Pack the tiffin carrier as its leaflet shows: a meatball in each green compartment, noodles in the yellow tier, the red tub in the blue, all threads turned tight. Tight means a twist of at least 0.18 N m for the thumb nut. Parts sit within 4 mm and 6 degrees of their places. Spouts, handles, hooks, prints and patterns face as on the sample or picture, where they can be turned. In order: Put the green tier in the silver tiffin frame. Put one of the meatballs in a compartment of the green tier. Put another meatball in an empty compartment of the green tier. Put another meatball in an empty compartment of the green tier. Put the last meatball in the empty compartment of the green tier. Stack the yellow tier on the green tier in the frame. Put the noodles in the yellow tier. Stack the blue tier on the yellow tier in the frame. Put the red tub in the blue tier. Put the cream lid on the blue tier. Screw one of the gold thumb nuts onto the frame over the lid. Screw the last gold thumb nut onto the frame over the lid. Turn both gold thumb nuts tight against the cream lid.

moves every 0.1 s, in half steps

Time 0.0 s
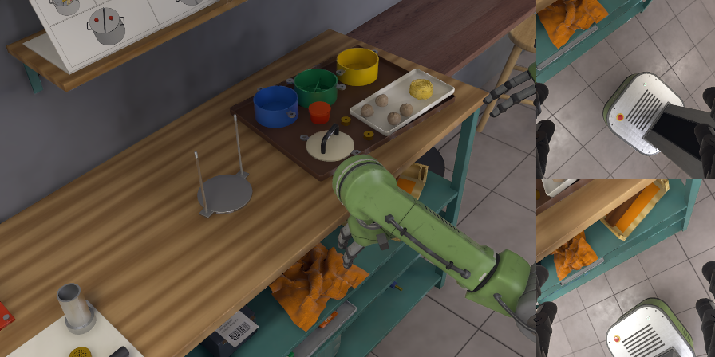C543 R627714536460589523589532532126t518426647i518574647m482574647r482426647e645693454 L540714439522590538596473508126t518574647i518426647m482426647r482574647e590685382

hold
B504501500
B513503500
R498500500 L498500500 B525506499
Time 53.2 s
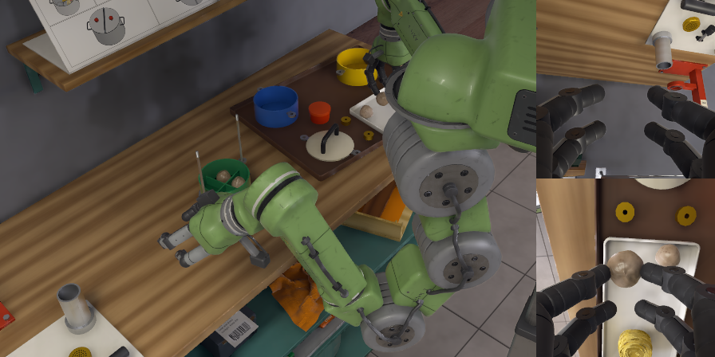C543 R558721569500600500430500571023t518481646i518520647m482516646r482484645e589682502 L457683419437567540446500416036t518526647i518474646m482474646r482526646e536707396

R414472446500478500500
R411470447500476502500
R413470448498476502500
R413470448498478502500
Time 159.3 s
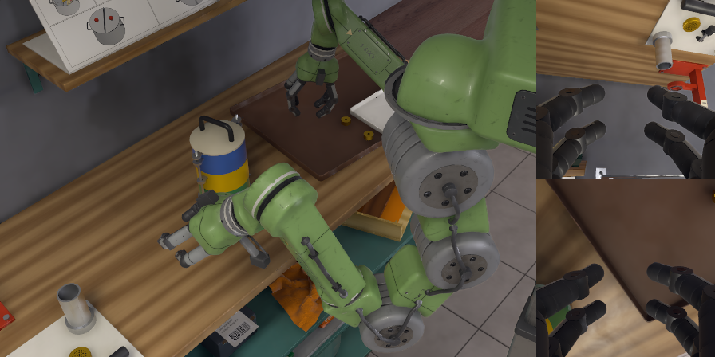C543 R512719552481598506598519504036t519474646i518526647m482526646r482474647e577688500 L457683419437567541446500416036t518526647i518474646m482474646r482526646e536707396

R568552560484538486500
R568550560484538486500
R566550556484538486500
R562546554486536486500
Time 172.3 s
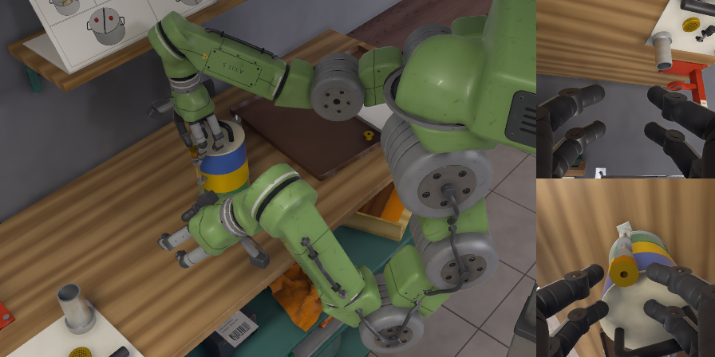C543 R454703502506600505438500579035t518474647i518525647m482524646r482476646e524664490 L457683419437567541446500416036t518526647i518474646m482474646r482526646e536707396

R494486508500402500500
R492490506500388500500
R490496504500384502500r500499501
R490500502500384500500
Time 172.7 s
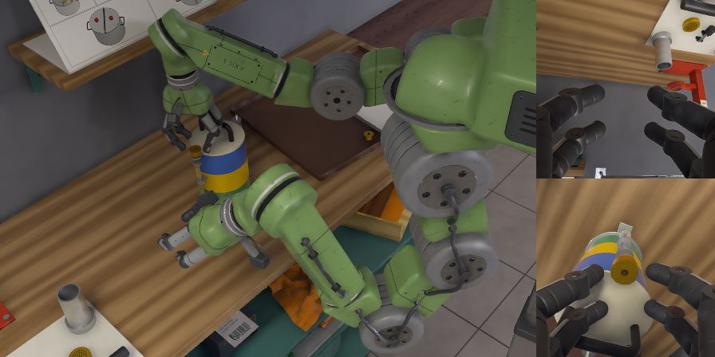C543 R451702503500600507400500509035t518474647i518525647m482524646r482475646e524663489 L457683419437567541446500416036t518526647i518474646m482474646r482526646e536707396

R488498500500384500500
R488498496500384502500
R490498492500384502500
R492498490500384500500
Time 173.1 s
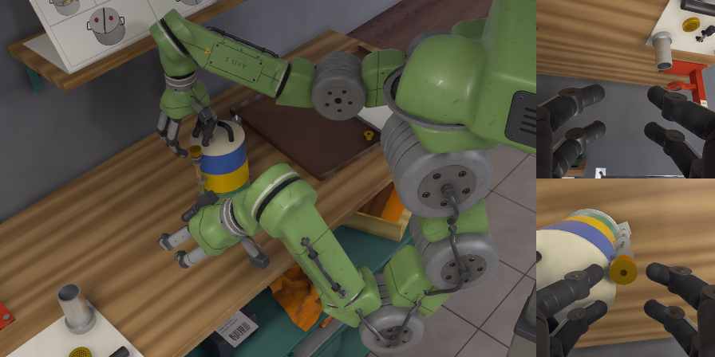C543 R448702502495600505428500431035t518474647i518525647m482524646r482475647e524663489 L457683419437567541446500416036t518526647i518474646m482474646r482526646e536707396

R494498488502384500500
R498498488500384502500
R502498486500384500500
R504498486500384500500
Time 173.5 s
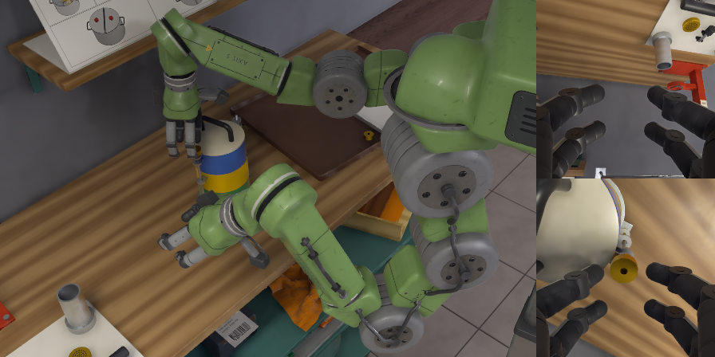C543 R447702499493600500505500400035t518474647i518525647m482524646r482475647e525662490 L457683419437567541446500416036t518526647i518474646m482474646r482526646e536707396

R506500484500382500500
R510498486500382500500
R514496488500384502500e500494502
R516498490500384502500e498496502
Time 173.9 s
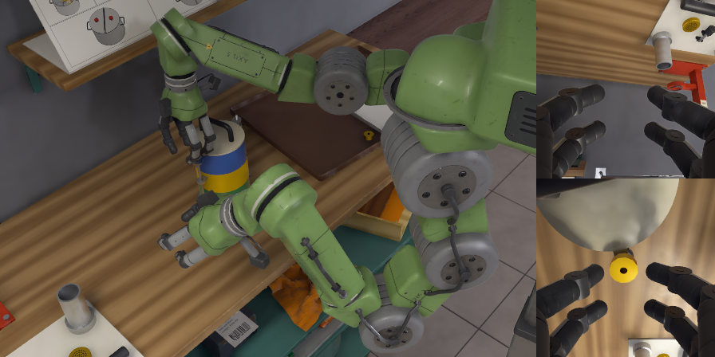C543 R448702496495600494579500439035t518474647i518525647m482524646r482475647e525661490 L457683419437567541446500416036t518526647i518474646m482474646r482526646e536707396

R518500493500384500500
R518498497500384500500
R520498501500384500500
R520498503500382500500
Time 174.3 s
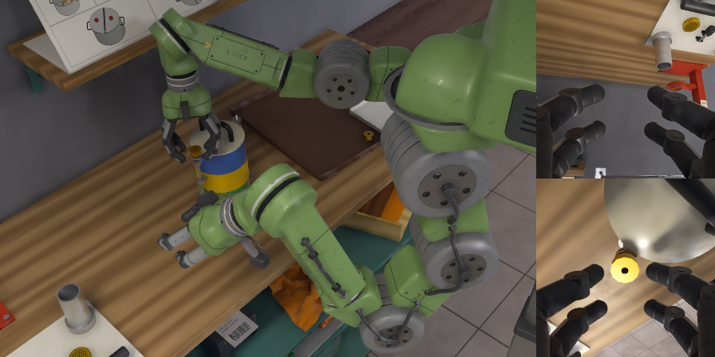C543 R452702495502600493598500520035t518474647i518525647m482524646r482475647e526657490 L457683419437567541446500416036t518526647i518474646m482474646r482526646e536707396

R520500507500382500500
R516500508500384502500
R514504512500384502500
R512508512500392500500
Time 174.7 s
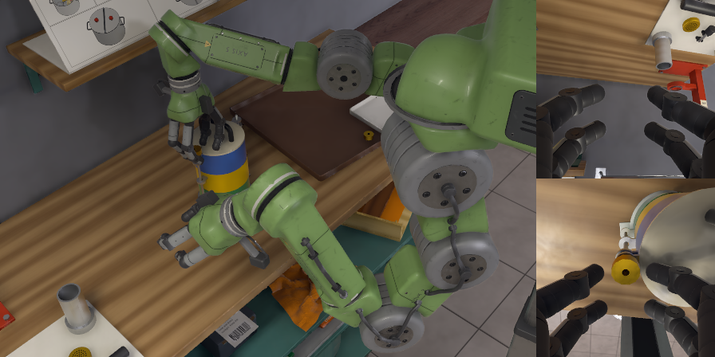C543 R455703497506600496550500587035t518474647i518525647m482524646r482475647e527652489 L457683419437567541446500416036t518526647i518474646m482474646r482526646e536707396

R510512512500410500500
R506508508500440500500
R504504504500474500500
hold
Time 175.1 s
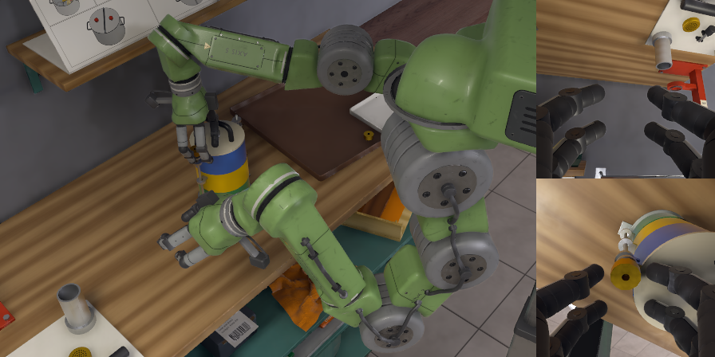C543 R455704499508600499516500599034t518474647i518525647m482524646r482475647e527650489 L457683419437567541446500416036t518526647i518474646m482474646r482526646e536707396

hold
hold
hold
Rt500506500i500494500m500495501r500506500
Rt500511500i500489500m500490501r500512500
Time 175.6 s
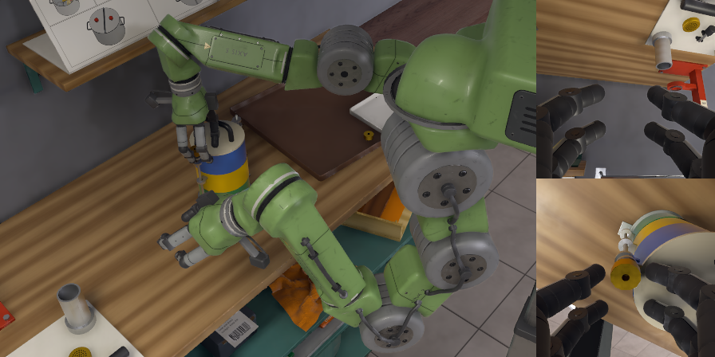C543 R455704499507600499516500599029t518477647i518523647m482523647r482477647e527650489 L457683419437567541446500416036t518526647i518474646m482474646r482526646e536707396

Rt500503499i500495499m500496499r500505498
Rt500507498i500490497m500490497r500511497
Rt500509497i500486495m500487495r500513495
Rt500509497
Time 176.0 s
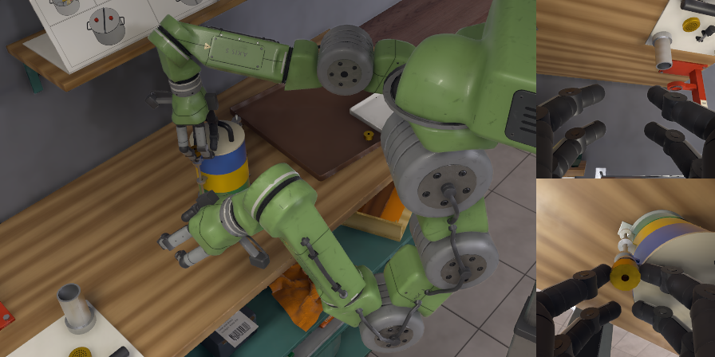C543 R455705499508600499516500599020t518482646i518518646m482510644r482490644e527650489 L457683419437567541446500416036t518526647i518474646m482474646r482526646e536707396

R504498498500514500500t500509497i500486495
R502498494500542500500
R500498490500572500500
R498498488500596500500
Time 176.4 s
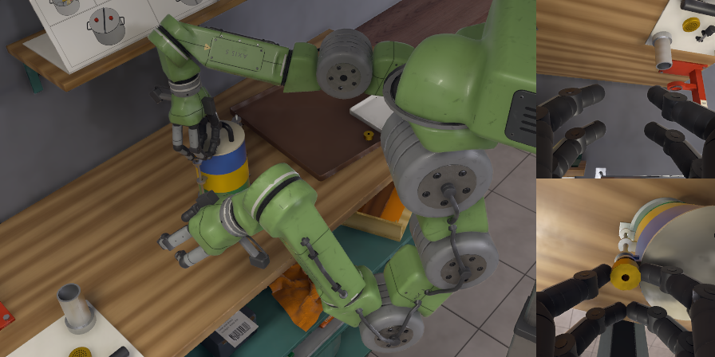C543 R454705497507600496552500586019t518482646i518518646m482507643r482493643e527652489 L457683419437567541446500416036t518526647i518474646m482474646r482526646e536707396

R494498490500610502500
R492498490500616502500
R490498494500616500500
R490498496500616500500
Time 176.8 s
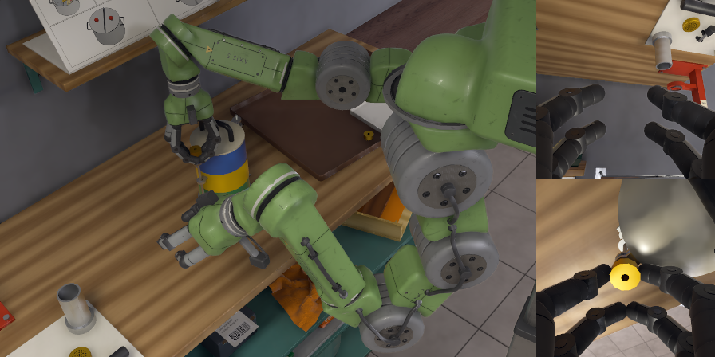C543 R452705495501600493598500519019t518482646i518518646m482507643r482493643e526658490 L457683419437567541446500416036t518526647i518474646m482474646r482526646e536707396

R490498500500616500500
R490498502500616500500
R490498506500616500500
R492498508500616500500
